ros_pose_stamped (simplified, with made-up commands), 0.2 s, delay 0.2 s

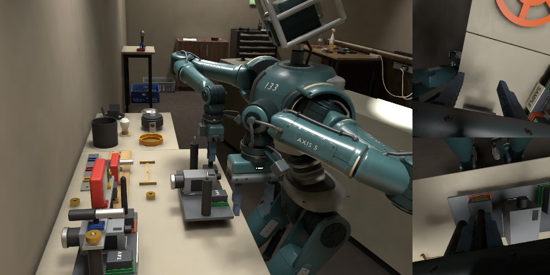R 255 -81 134, 0 1 -100, -6 100 1, 15. L 249 359 203, 0 1 -100, 100 2 0, 57. Base. Camera 480 1034 628, -17 -92 -35, -99 17 4
right_pose: {position: {x: 0.2547, y: -0.0807, z: 0.1337}, orientation: {x: -0.031, y: 1.000, z: 0.004, w: 0.002}}
right_gripper: {position: 0.0146}
left_pose: {position: {x: 0.2489, y: 0.3589, z: 0.2029}, orientation: {x: -0.699, y: -0.715, z: -0.004, w: 0.002}}
left_gripper: {position: 0.0574}
base: {forward: 0.0000, left: 0.0000, turn_left: 0.000}

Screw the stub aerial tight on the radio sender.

right_pose: {position: {x: 0.2558, y: -0.0814, z: 0.1336}, orientation: {x: 0.418, y: 0.908, z: 0.002, w: 0.002}}
right_gripper: {position: 0.0134}
left_pose: {position: {x: 0.2490, y: 0.3589, z: 0.2026}, orientation: {x: -0.699, y: -0.715, z: -0.004, w: 0.002}}
base: {forward: -0.0002, left: 0.0000, turn_left: 0.000}
